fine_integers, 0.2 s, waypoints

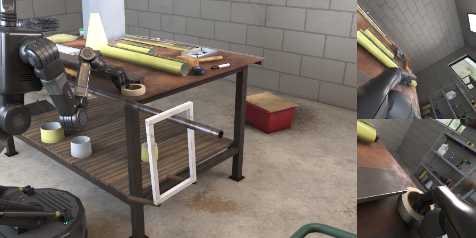R 455 -217 820, 22 -21 -95, 52 -80 30, 12, tips 15 34 124, 23 62 125, 6 60 125, -10 40 60, -21 40 54. L 393 268 1087, 8 -99 8, -99 -7 7, 96, tips 15 12 123, 21 -106 124, 4 -106 125, -13 -107 122, -28 -104 102. Camera -768 -1637 1410, 70 61 -38, 66 -75 -1
45516,-21658,81977,27446,8214,2156,1235,1518,3361,12427,2324,6201,12519,585,5990,12541,-955,4002,5957,-2110,3986,5397,39331,26767,108730,12346,-10640,12504,9600,1503,1199,12308,2112,-10565,12424,395,-10619,12530,-1256,-10690,12154,-2815,-10438,10222

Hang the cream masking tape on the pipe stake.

45476,-21770,82000,27430,8206,2161,49,1635,4778,11997,2240,5605,12405,547,5209,12211,-957,4103,5698,-2106,4084,5224,39324,26789,108727,12346,-10654,12507,9600,1502,1195,12310,2112,-10563,12425,395,-10616,12531,-1257,-10691,12154,-2815,-10436,10223
